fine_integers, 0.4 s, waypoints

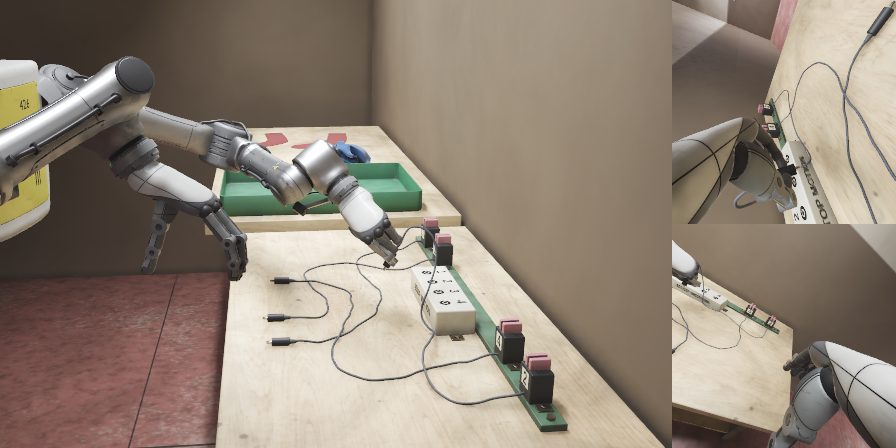R 510 -235 250, 0 0 -100, 100 0 0, 104, tips 9 -10 133, 25 112 135, 7 113 135, -11 113 131. L 752 207 113, 54 30 -78, -43 90 5, 1, tips 18 -39 121, 19 -63 123, 7 -49 67, -11 -47 60. Base. Camera 832 -1175 599, -13 95 -29, 99 13 0
50985,-23450,24961,-22188,-22209,11,10370,877,-994,13308,2490,11222,13493,653,11266,13535,-1138,11305,13135,75160,20675,11335,-5262,24326,2497,72,1778,-3868,12141,1890,-6259,12266,671,-4860,6733,-1077,-4706,6014,0,0,0

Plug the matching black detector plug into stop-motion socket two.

50989,-23465,24953,-22190,-22207,14,10370,877,-993,13308,2491,11221,13493,655,11266,13535,-1140,11305,13136,80776,25678,10424,-5472,21243,2990,0,1969,-6128,11122,2390,-4059,10966,673,-4834,6763,-1075,-4646,6006,0,7,0
